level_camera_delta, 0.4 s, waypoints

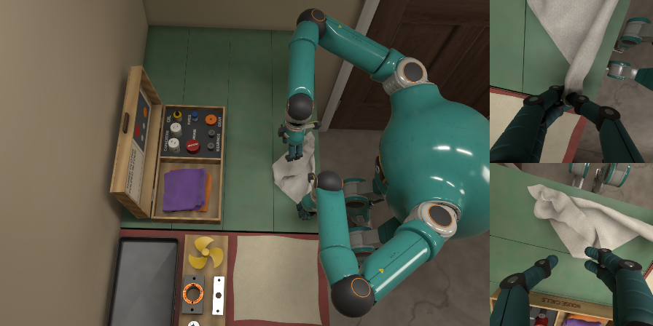R 187 1260 668, -1 100 0, 28 1 -96, 40, tips 0 -29 146, 12 28 147, -12 28 147. L 249 1312 468, -5 100 0, 99 5 15, 0, tips 0 1 144, 12 -5 147, -12 -1 145. Base. Camera 2126, 4 90 44, 100 -4 0

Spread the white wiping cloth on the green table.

R494497491499504500500t500500500i500500500m500500500 L500500500500500500500t500470479i500528482m500523486 B500500500
